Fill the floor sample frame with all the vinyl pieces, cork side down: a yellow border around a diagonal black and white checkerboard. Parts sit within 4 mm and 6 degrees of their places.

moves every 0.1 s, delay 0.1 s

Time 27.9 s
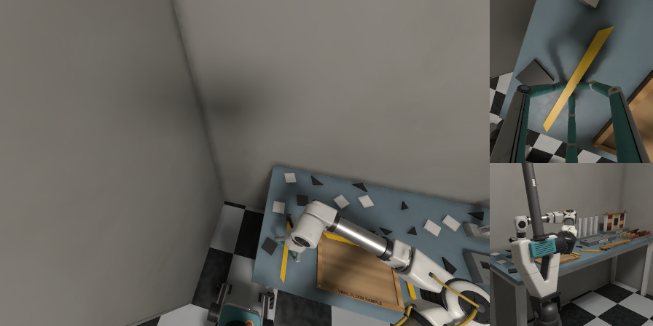C556 R549712280500600500596500472024t500481700i515510699m485510699e626634238

hold
R499491499
R500483498
R506476495500504500500m500496499
R515475489499509500500
R534477478498523501500
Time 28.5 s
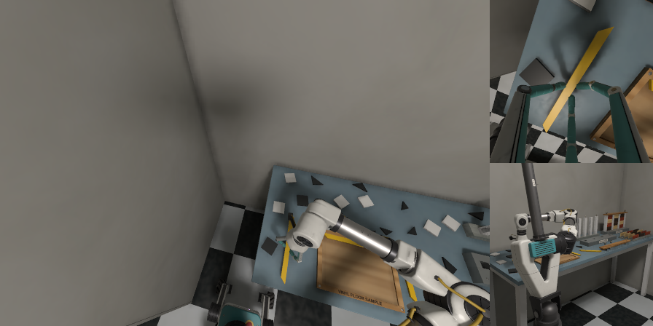C556 R551706279500600500595500469024t500480700i515509699m484509699e628632234

R551481468496536500500e528510435
R563487460495546500500e530519420
R567493457494549499500i499496499m501498500e525525417
R568498456494550498500e519532417
R569499456494550497500e511534420
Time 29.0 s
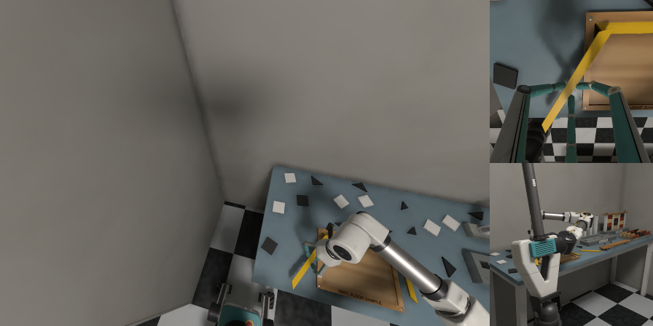C556 R573702265498600495565498424024t500480700i515509699m484509699e637637211

R568500456493549496500
R567501457493549496500
R561505461493545495500
R553508467494539495500
R540510475495529495500
